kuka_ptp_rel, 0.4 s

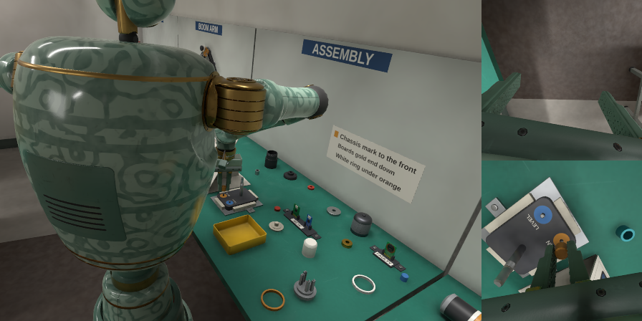R joints 90 32 -120 115 91 -74 85, 362 -134 61, 0 -1 -100, -42 91 -1, 17. L joints 71 76 -74 112 114 -103 91, 401 400 180, 0 1 -100, -42 91 1, 110. Torso joints 372. Base. Camera -535 -384 623, 88 19 -44, 25 -97 8

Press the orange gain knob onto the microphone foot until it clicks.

R: PTP_REL {A1 -1.46, A2 -0.41, A3 -0.22, A4 -1.25, A5 -1.41, A6 0.73, A7 -0.31}
R: GRIP(7.5)
